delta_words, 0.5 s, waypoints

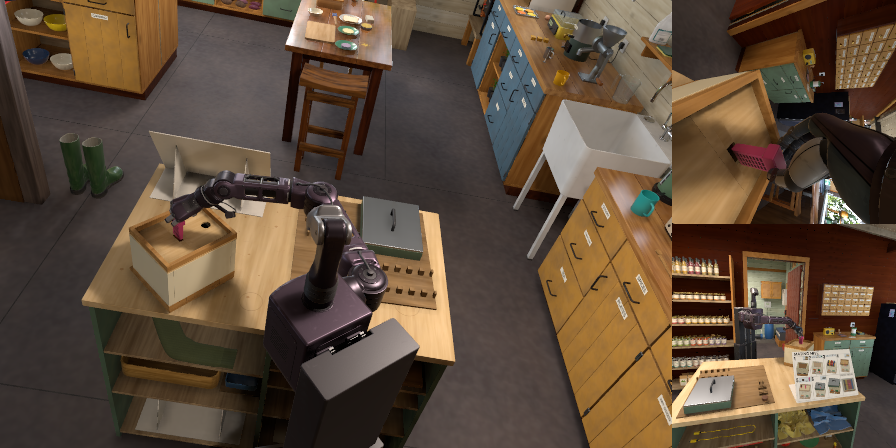R -282 1069 1153, -42 79 44, -70 3 -72, 18, tips 13 22 105, 20 52 106, 5 52 106, -9 35 47, -18 35 43. Base. Camera 1327, 11 65 75, 99 -17 0

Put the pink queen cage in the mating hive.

R left 1 down 7 near 1 tipaway 0 close 14t501512497i499494498m500494498r501499501l501499502 B500501500
